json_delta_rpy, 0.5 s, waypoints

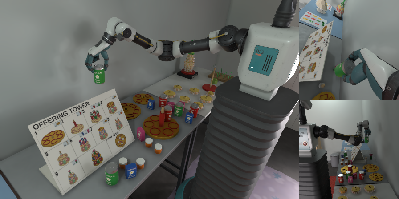R 487 -615 359, 0 0 -100, 96 -28 0, 46, tips 15 15 124, 24 76 125, 6 75 125, -10 42 56, -22 42 51. Base. Camera 949 182 721, -63 -59 -50, -71 70 6

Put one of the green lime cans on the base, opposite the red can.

{"arm": {"position": {"x": 55.1, "y": 142.1, "z": -2.8}, "rotation": {"roll": 0.1, "pitch": -0.2, "yaw": -11.6}, "grip": 0.32, "thumb": {"thumb_x": 1.4, "thumb_y": 20.9, "thumb_z": -4.0}, "index": {"index_x": -1.4, "index_y": -11.5, "index_z": -2.0}, "middle": {"middle_x": -0.1, "middle_y": -10.7, "middle_z": -2.9}, "ring": {"ring_x": -0.5, "ring_y": -0.5, "ring_z": 0.7}, "little": {"little_x": 0.4, "little_y": 0.0, "little_z": -0.1}}, "base": {"forward": 0.1, "left": 0.0, "turn_left": 0.0}}
